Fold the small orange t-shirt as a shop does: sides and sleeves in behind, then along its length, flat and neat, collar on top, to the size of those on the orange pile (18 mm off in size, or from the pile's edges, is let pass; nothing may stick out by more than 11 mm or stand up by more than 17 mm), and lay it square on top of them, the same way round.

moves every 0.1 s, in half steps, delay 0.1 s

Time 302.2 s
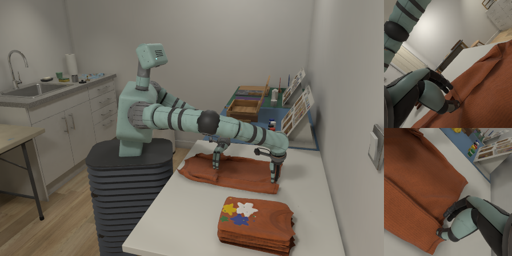C520 R583660520488597477541526587026t512520604i518559605m503559605e513586499 L525659550487591460527542586026t513480604i518442606m503441605e502631650

R496496503
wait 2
R494498504498500499500 L499500502
R489500504497498501500 L499502502
R489502506496498503500 L499504502498500499500
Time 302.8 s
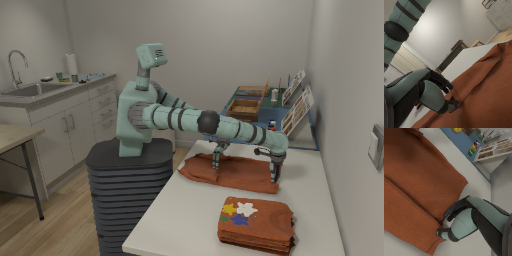C520 R583660520489596476541526587026t512520604i518559605m503559605e513585499 L525659550487591460527542586026t513480604i518442606m503441605e502631650

R489504506495498502500 L499506502497500501500
R487504505493498501500 L499508502497500501500
R488504503493498501500 L498508499497500501500
R488502501495498502500 L498506499
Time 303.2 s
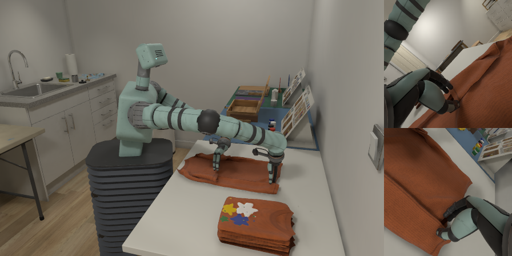C520 R580662521488595472539530587026t512520604i518559605m503559605e513585499 L525661550487590458527544586026t513480604i518442606m503441605e501633650

R491502500495498502500 L500504500498498499500
R492502498 L499502497
R493502497 L495502496498500499500
R494500493 L494500493
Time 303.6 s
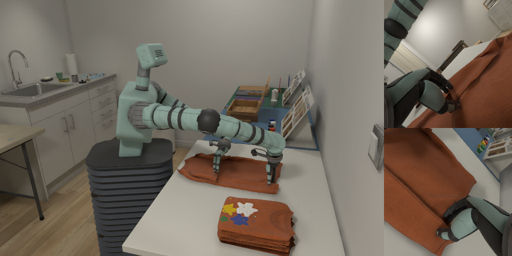C520 R579663520487594469538534586026t512520604i518559605m503559605e513584499 L525663550487589457526545585026t513480604i518442606m503441605e500634649

R494498493 L494498493
R496498494 L496498494
R497498496 L495498496
R496498498
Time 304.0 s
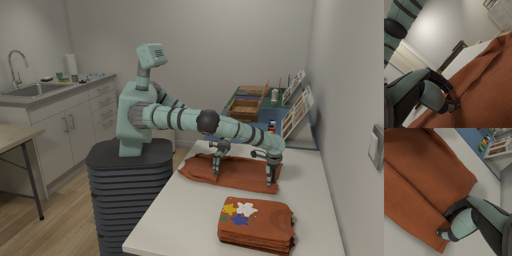C520 R579664518487594469538534586026t512520604i518559605m503559605e512585498 L525664548487589457527545585026t513480604i518442606m503441605e500634647

hold
L497496501
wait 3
Rt500504500i500496500m500496500 Lt500496500i500506499m500504500
Rt500505500i500495500 L497498501t500495500i500507499m500505500
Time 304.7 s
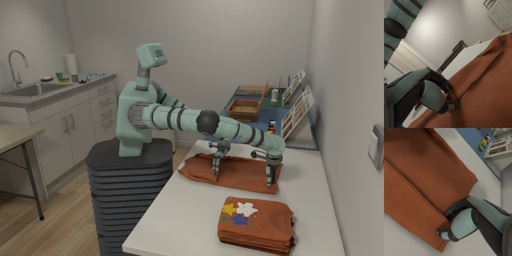C520 R578664518487594469538534586026t512520604i518559605m503559605e512585498 L524664547487589457526545585026t513480604i518442606m503441605e500634647

Rt500505500i500495500m500495500 Li500506500m500505500
Rt500504500i500495500m500495500 Lt500496500i500505500m500505500
Rt500504500i500495500m500495500 Lt500496500i500505500m500505500
Rt500504500i500495500m500495500 Lt500496500i500506500m500505500
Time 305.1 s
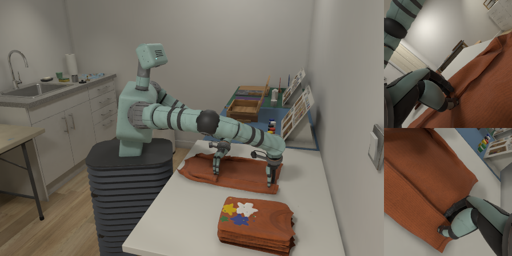C520 R578664518487594469538534586014t513526604i518552605m503553605e512585498 L524664547487589457526545585014t513475604i518450605m503448605e500634647

Rt500504500i500495500m500495500 Lt500496500i500505500m500505500
Rt500505500i500494500m500495500 Lt500496500i500506500m500505500
Rt500505500i500494500m500495500 Lt500496500i500506499m500505500
Rt500505500i500494500m500495500 Lt500496500i500506499m500506500
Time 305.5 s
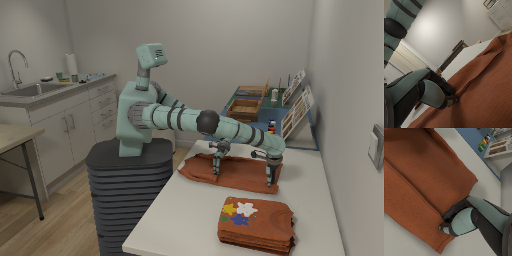C520 R578664518487594469538534586004t513530605i518547606m503547605e512585498 L524664547487589457526545585004t513471604i518455606m503453606e500634647

Rt500505500i500494499m500495500 Lt500496500i500505499m500506500
Rt500506500i500493498m500494500 Lt500495500m500506500
Rt500507499m500494499 Lt500495500
Rt501514495i498490496m501496497 Lt500493499
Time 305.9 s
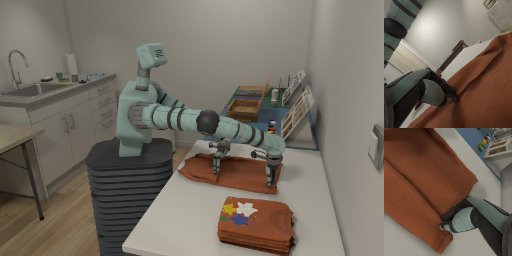C520 R578664518487594469538534586000t512532606i519543606m503541606e512585498 L524664547487589457526545585000t513468605i518460605m503461606e500634647

Rt503525489i497483492m501492495 Lt500492499
Rt504535482i496477487m501489493 Lt501492498i499502499m500502498
Lt502482493i498510496m501506496
Rt505533483 Lt503473486i497517492m501510494
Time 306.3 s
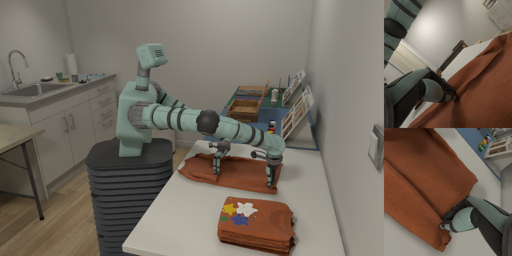C520 R578664518487594469538534586000t512534605i518542605m503541605e512585498 L524664547487589457526545585000t512465605i518458605m503461606e500634647

Rt504532483i496478488 Lt504470483i498521489m501511494
hold
L497498501
R496498503 Lt505474485
L497498501
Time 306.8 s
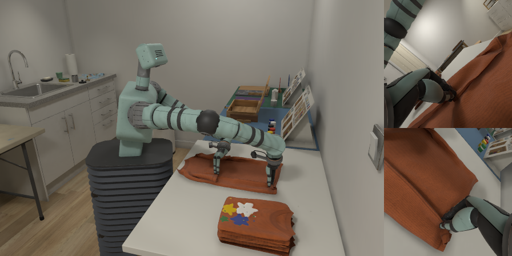C520 R578664518487594469538534586000t513534605i519541605m505541606e512585498 L524664547487589457526545585000t512460604i518460605m504463605e500634646

R497498501
L497498501
hold
R496498503 L496498503
L496498503
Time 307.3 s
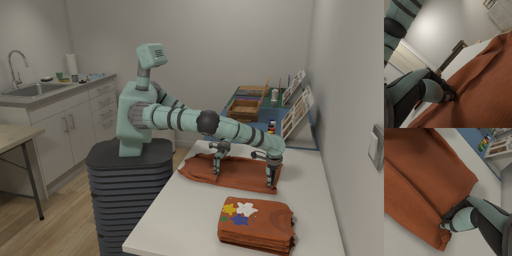C520 R579664518487594469538534586000t513534605i519541605m505541606e512585498 L524665547487589457527545585000t512460604i518460605m504463605e500634646

L497498501
hold
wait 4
R498494504 L498494504
R498492504 L497490505
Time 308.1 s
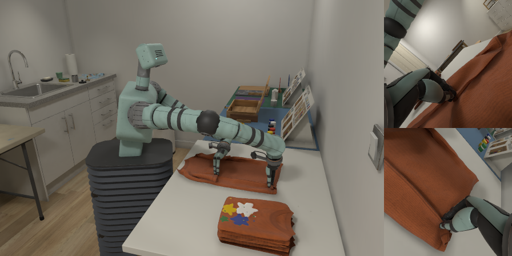C520 R578665518487594469538534586000t513534605i519541605m505541606e512585498 L524665547487589457527545585000t512460604i518460605m504463605e500635646

R498490504 L497484507
R497488505 L498482510
R499486506 L498484510
R499486506 L498484510
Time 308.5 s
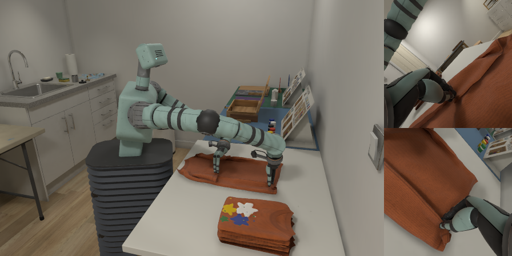C520 R579663519487594469538534586000t513534605i519541605m505541606e512585498 L524663548487589457526545585000t512460604i518460605m504463605e500634648

R497488505 L498486508
R498492504 L497488505
Lt501503501i500498501m500496500
hold
